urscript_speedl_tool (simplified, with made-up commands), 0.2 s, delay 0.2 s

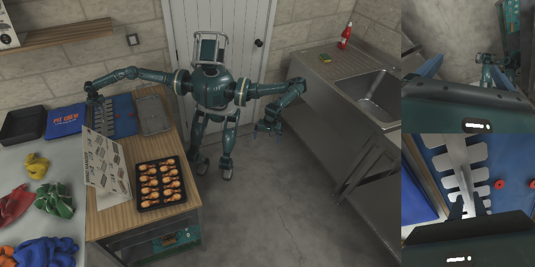R -789 1090 1273, 0 100 0, 95 0 30, 24. L 303 972 839, 0 100 0, -94 0 33, 110. Base. Camera 1998, -4 73 68, 100 6 0

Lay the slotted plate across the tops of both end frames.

right: speedl(in_tool([0.008, -0.007, 0.075, 0.00, 0.00, 0.00]), a=5)
right: rq_move(199)
left: speedl(in_tool([0.000, 0.000, 0.000, 0.00, 0.00, 0.00]), a=5)
left: rq_move(0)
set_base([0.000, 0.000, 0.00])
